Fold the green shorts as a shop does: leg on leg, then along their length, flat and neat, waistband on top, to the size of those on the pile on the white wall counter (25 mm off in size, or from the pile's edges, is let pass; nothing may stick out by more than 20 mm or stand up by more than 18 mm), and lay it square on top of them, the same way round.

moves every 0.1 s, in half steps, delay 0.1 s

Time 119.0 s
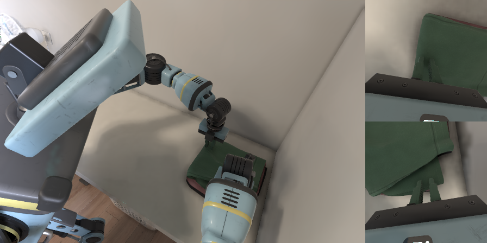C537 R563647351526592529586492450013e514604266 L549647404507599512586500449014e481580440

R535484517491500482497 L500528500
R540492516491500482500 L500520500
R544496517491500482500 L500512500
R544502515493500484500 L500510502
R544502515493498484500
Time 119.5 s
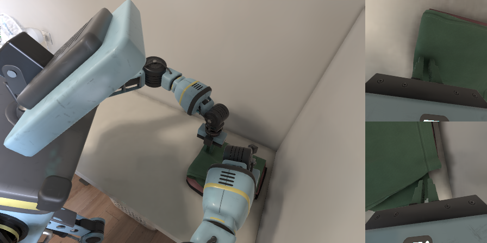C537 R574644356541589521583474451010e514599275 L549653404507599512586499449014e482583439

R544502513493500484500 L500504500
R542504512494500487497
R539508510494500489500 L500498502
R531510508496500491500 L500492502
R517518505499500494500 L500482500
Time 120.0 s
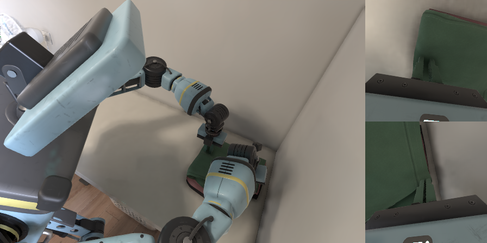C537 R585646359551584516580461454003e512599286 L549653404507599512586499449014e482583439

R506526501 L498470502500500500509
R500530500 L490462510e490474510
R500524500 L482458521500500500519
R498518500 L475460532
R498514500 L472464537498500498510
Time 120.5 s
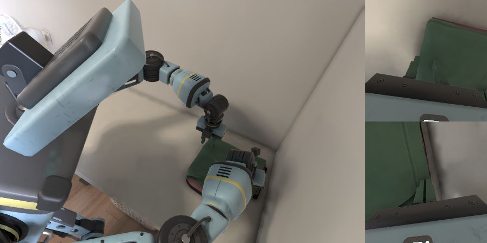C537 R586652359553583517579460454003e512603288 L546644407508599512586499449033e479578442

R500508500 L470470541497500493500
R500506500 L467476544498500491511
L466480546496498489500
L466484548496498489509
R502494500 L466488546496500489500
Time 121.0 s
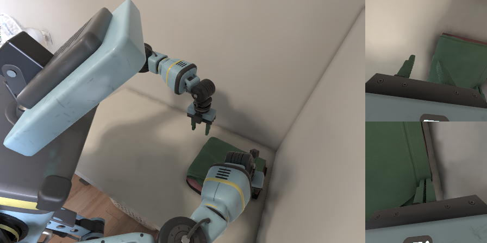C537 R586654359553583517579460454003e512604288 L537636419515598509586491450061e466576455

R502488500 L469492543496500489506
R500478502e502482500 L474494538498500491500
R500474500 L480496531497500493500
R500482500 L489498516
L497500506
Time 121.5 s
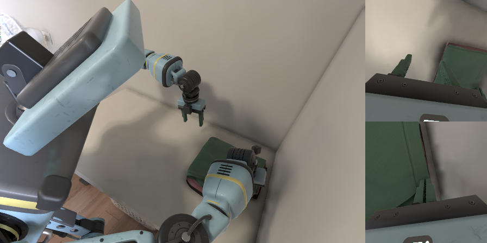C537 R586649359553583517579459454003e512601288 L530635430524597506585482451070e452578466

hold
hold
R485492501499500504505
R471484504500500510506
R462480507503502515500
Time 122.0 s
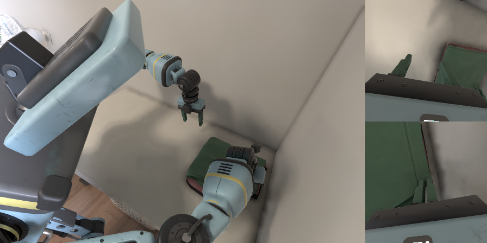C537 R584648360551585516580461454009e512600287 L530635430524597506585482450070e451578466

R456482506503502517503
R449486508503502517500
R445490510502502519503
R443496511504502521500
R441500511504502521503e502496490
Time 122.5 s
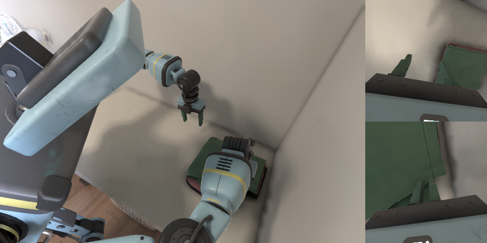C537 R571644362537591518584476451015e513598285 L530635430524597506585482451070e451578466

R439504509502502521500 Le498494500
R441502509502500519503
R445504510505500517500
R449506508503500517500
R456506508503500517500
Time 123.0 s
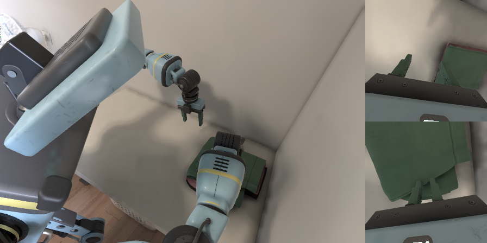C537 R555645365520596521586493450021e513599282 L530635430524597506585482450070e451577466

R464508507502500513500
R479520504501500506500
R493530503
R500532500
R500526500
